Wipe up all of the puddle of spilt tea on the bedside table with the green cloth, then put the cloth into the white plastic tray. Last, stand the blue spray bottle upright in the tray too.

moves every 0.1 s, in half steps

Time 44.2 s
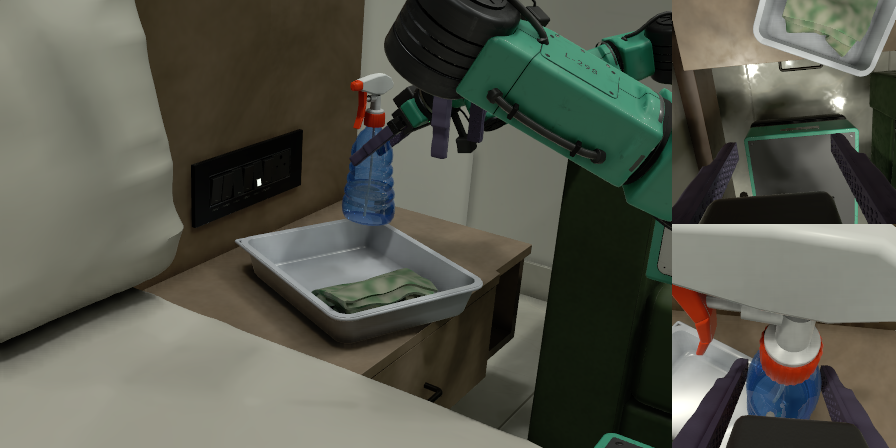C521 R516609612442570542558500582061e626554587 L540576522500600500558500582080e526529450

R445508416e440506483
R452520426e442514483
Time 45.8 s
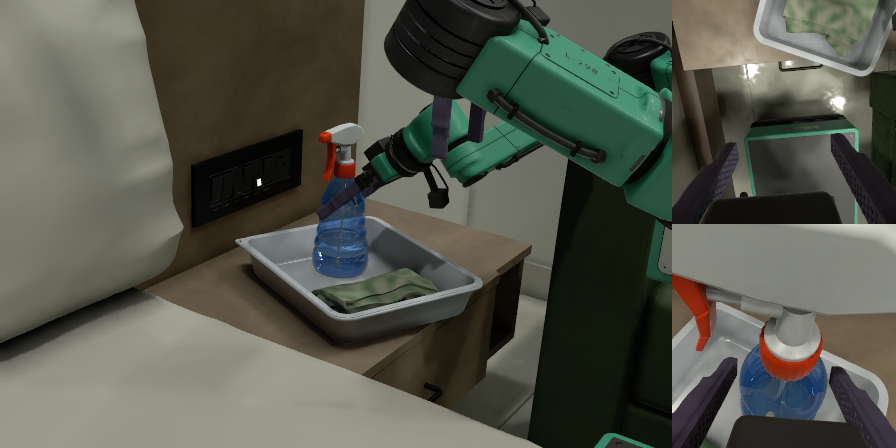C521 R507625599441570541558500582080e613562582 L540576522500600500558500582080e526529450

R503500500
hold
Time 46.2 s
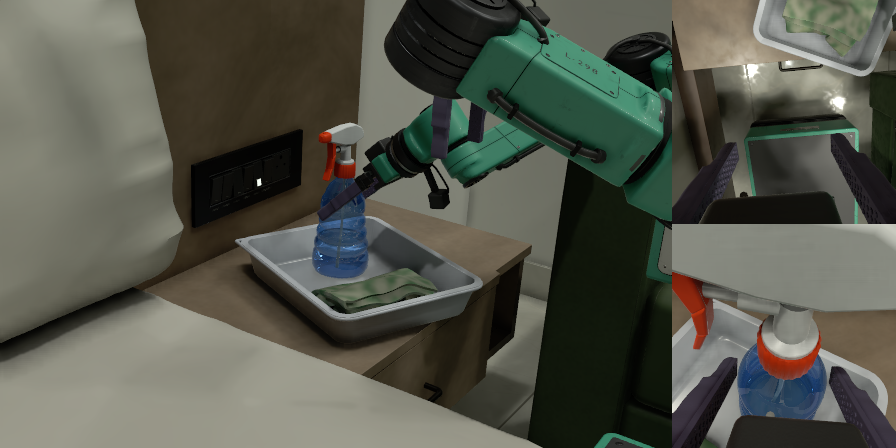C521 R507626599441570541558500582080e613562582 L540576522500600500558500582080e526529450

R514480489
R530462477
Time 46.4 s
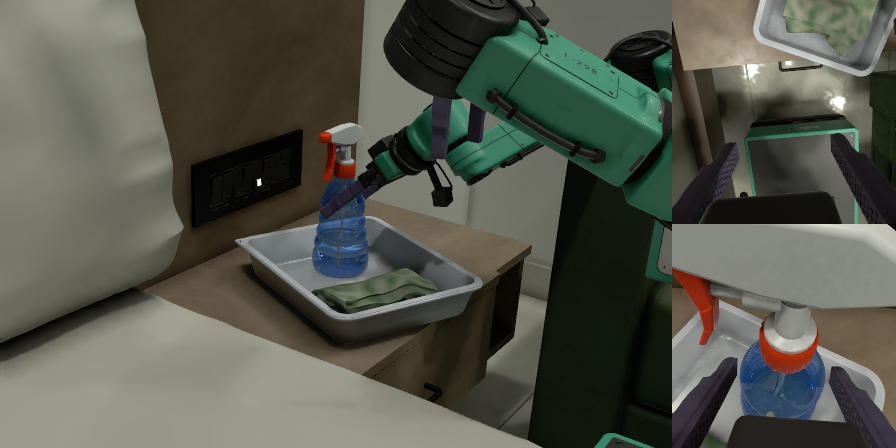C521 R509623597441570541558500582080e614562583 L540576522500600500558500582080e526529450

R544442469
R549430466
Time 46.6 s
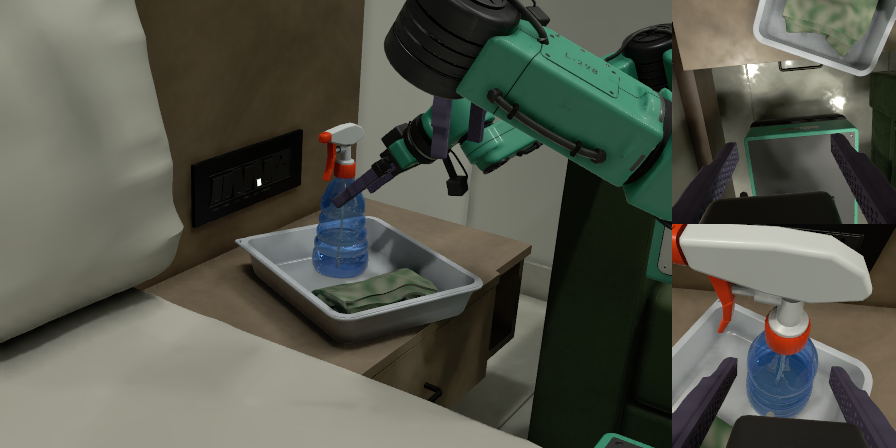C521 R514617594441569541557500582080e619559585 L540576522500600500558500582080e526529450

R541436472e534468512 Le500500503
R526450481e519472506
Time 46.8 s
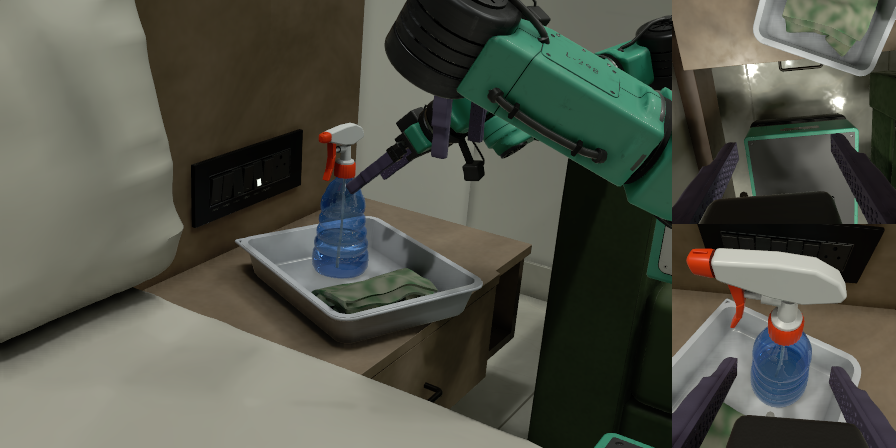C521 R518610591441569541557500582080e623556586 L540576522500600500558500582080e526529450

R513472490
R505490496
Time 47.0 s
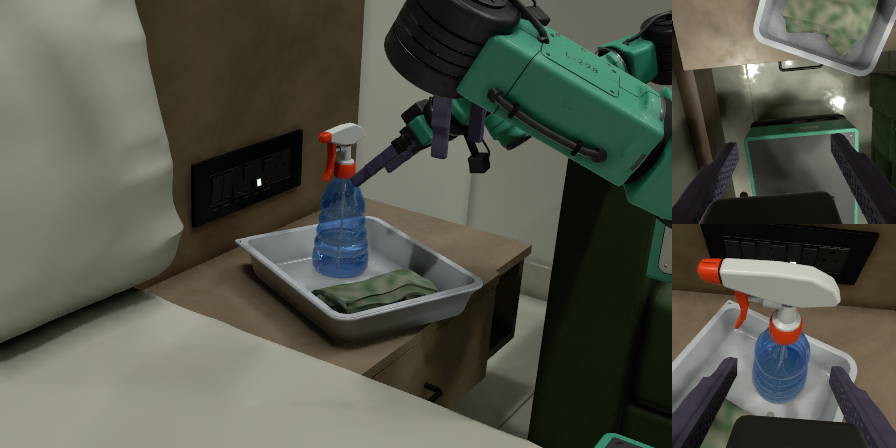C521 R519608591441570541558500582080e624554586 L540576522500600500558500582080e526528450

R502496499
hold
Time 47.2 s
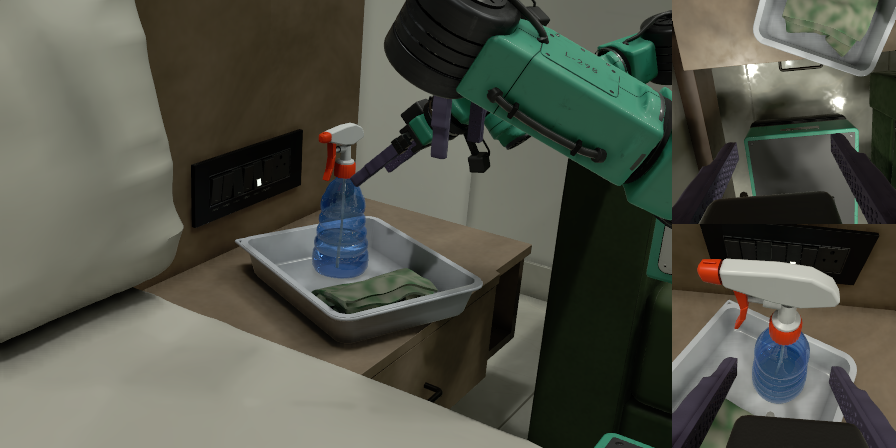C521 R519608590441570541558500582080e624554586 L540576522500600500558500582080e526528450

hold
hold
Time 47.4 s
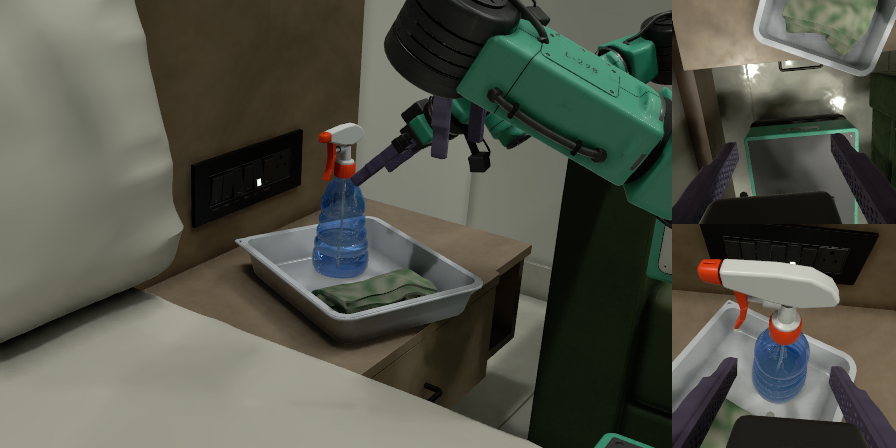C521 R519608590441570541558500582080e624554586 L540576522500600500558500582080e526528450

hold
hold
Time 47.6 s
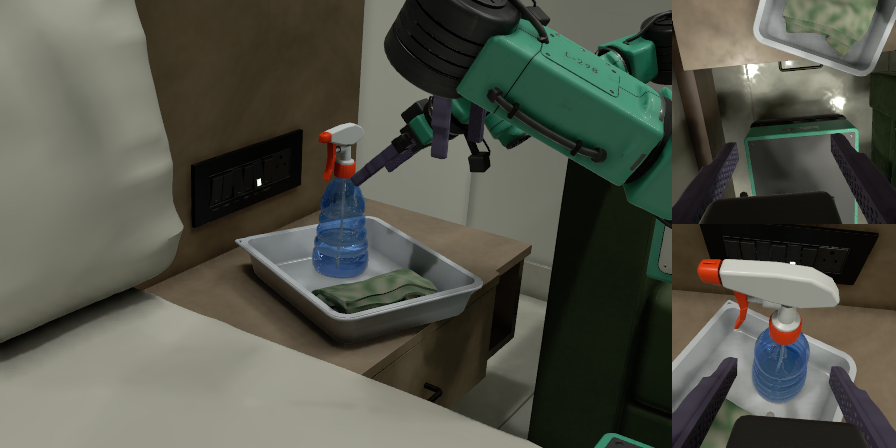C521 R519608590441570541558500582080e624554586 L540576522500600500558500582080e526528450

hold
hold
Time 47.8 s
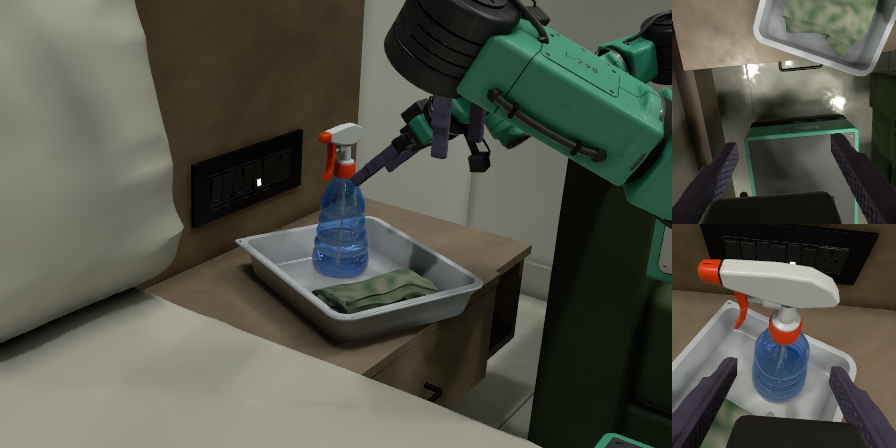C521 R519608590441570541558500582080e624554586 L540576522500600500558500582080e526528450

hold
hold
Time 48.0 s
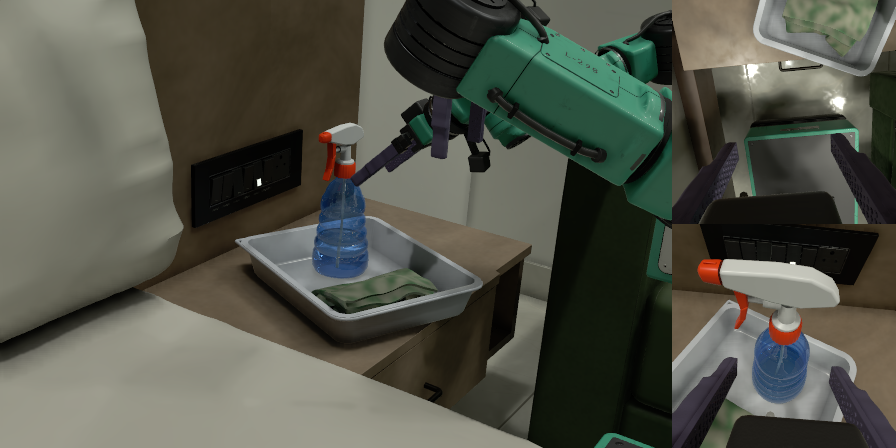C521 R519608590441570541558500582080e624554586 L540576522500600500558500582080e526528450

hold
hold
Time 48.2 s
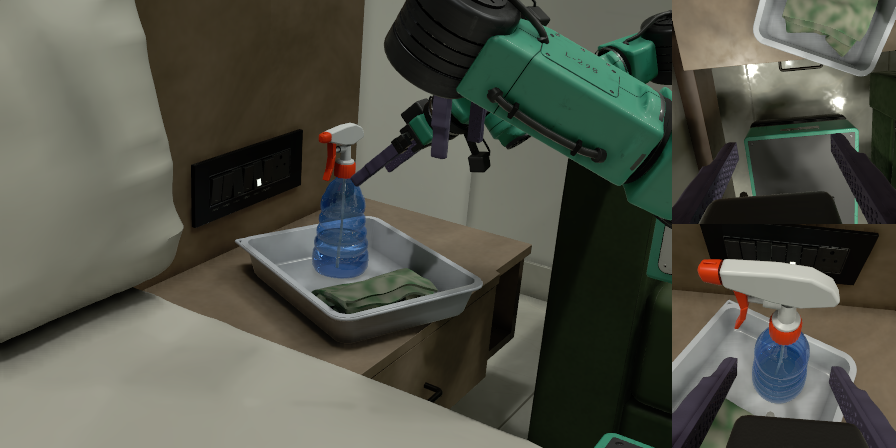C521 R519608590441570541558500582080e624554586 L540576522500600500558500582080e526528450

hold
hold
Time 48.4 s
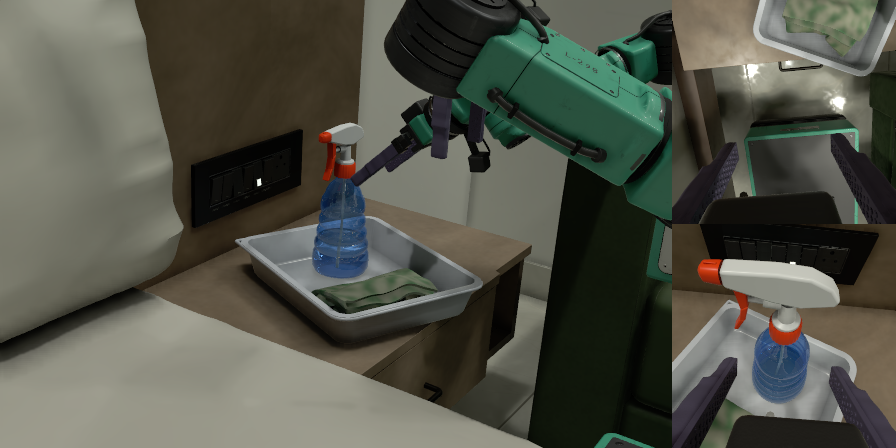C521 R519608590441570541558500582080e624554586 L540576522500600500558500582080e526528450

done
